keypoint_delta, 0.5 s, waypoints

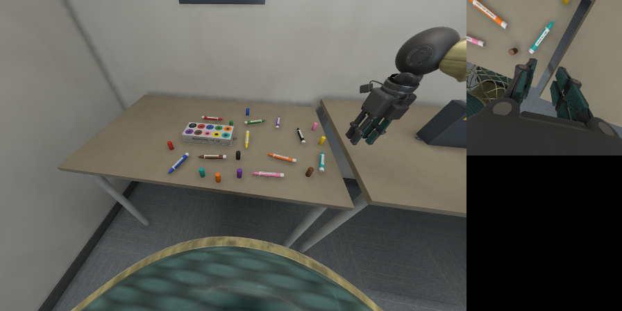R 413 320 394, 2 100 2, 100 -2 1, 38. Base. Camera 518, 0 72 69, 100 0 0

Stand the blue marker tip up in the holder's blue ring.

R353520495522505491501492556 B500500500
